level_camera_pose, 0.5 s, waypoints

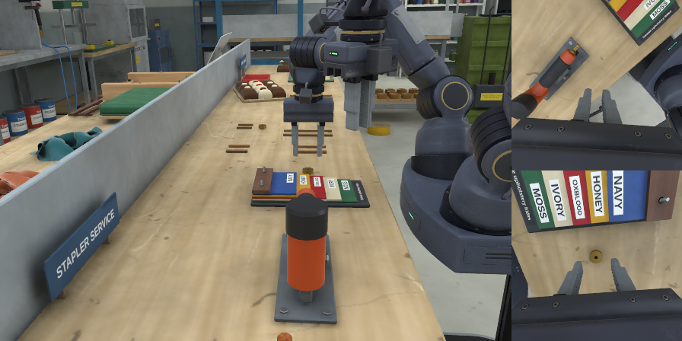R 113 329 1047, 0 100 0, -100 0 9, 44. L 156 178 714, 0 100 0, 82 0 57, 16. Base. Camera 388, -1 34 94, 100 2 0
R528582512500600500400500509044 L539544429500600500582500557016 B500500500

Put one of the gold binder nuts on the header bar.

R529591512500600500400500509044
